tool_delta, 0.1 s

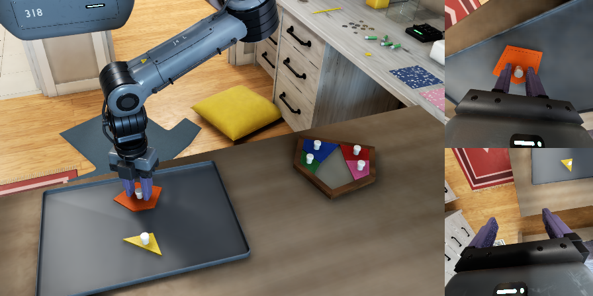R -422 277 372, 0 100 0, 94 0 33, 94. L -188 688 675, 0 100 0, 96 0 -26, 32. Base. Camera 717, 0 64 77, 100 -1 0

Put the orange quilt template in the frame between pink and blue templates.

L500500500500500500468 B500500500
